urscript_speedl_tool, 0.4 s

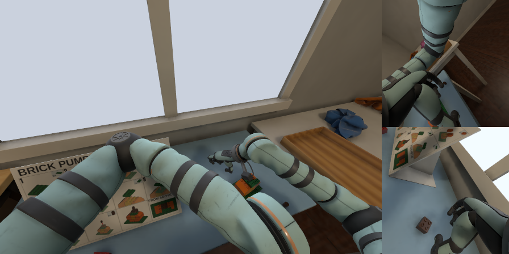R 119 472 297, 0 100 0, -83 0 56, 30, tips 13 10 91, 13 69 91, 5 36 62. L 190 389 58, 0 100 0, -95 0 -31, 36, tips 13 -6 95, 13 -73 96, 5 -36 62. Base. Head -1 28. Camera 567, 0 64 77, 100 0 0

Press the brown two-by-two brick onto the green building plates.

speedl(in_tool([0.006, 0.035, 0.124, 0.00, 0.00, -0.24]), a=5) # right
rq_move(159) # right
set_thumb([0.000, 0.000, 0.000]) # right
set_index([0.000, 0.000, 0.000]) # right
set_middle([0.000, 0.000, 0.000]) # right
speedl(in_tool([0.000, 0.000, 0.000, 0.00, 0.00, 0.00]), a=5) # left
rq_move(140) # left
set_thumb([0.000, 0.000, 0.000]) # left
set_index([0.000, 0.000, 0.000]) # left
set_middle([0.000, 0.000, 0.000]) # left
set_base([0.000, 0.000, 0.000])
set_head([0.00, 0.00])
